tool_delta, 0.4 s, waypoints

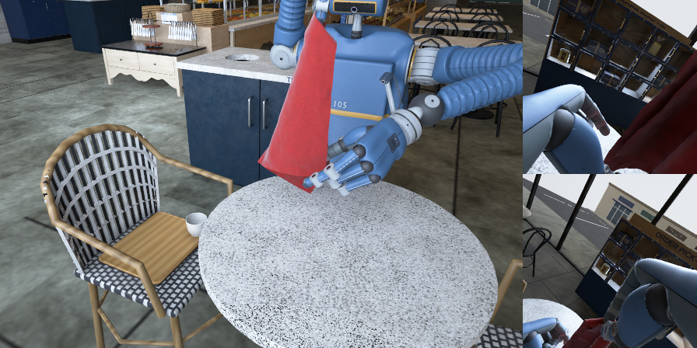R 126 71 863, -3 97 -24, -11 -24 -96, 0, tips 26 64 197, 30 89 199, 11 72 101, -19 70 90. L 134 413 785, -83 53 18, 21 0 98, 54, tips 27 -20 198, 27 -130 200, 11 -70 120, -18 -65 107. Camera 1345, 0 48 88, 100 -1 0

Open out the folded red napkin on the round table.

R500500500t501508498i501492498m500500500r500500500 L500502501500500500495t500495500i500504500m500500500r500500500
